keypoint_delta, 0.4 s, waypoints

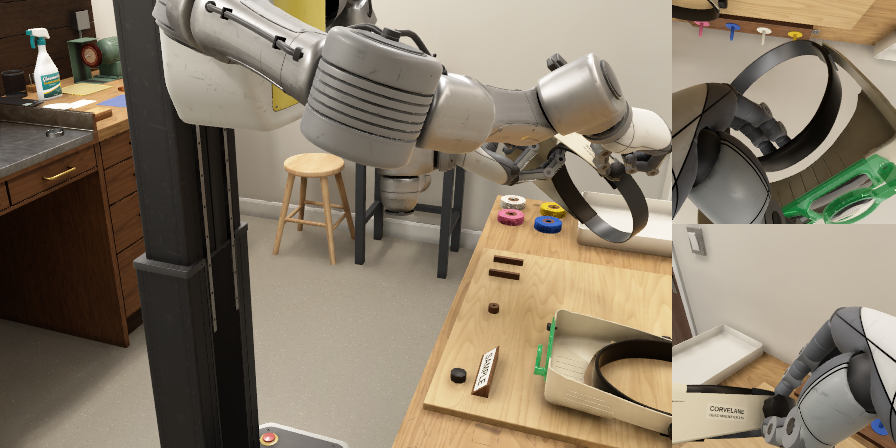R 410 316 923, 8 80 60, 99 -13 5, 9, tips 16 32 134, 17 68 136, 6 47 80, -11 43 71. L 335 314 1068, 83 -46 33, -56 -59 58, 66, tips 12 -9 134, 26 -90 135, 7 -93 135, -11 -47 60. Base. Camera 1466, 0 40 91, 100 0 0

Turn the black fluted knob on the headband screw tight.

R513502497488487514468505498t501513496i502485495m500500496r500500497 L501500501507509492491492509t506453489i498525496m499524495r500500500 B500500500
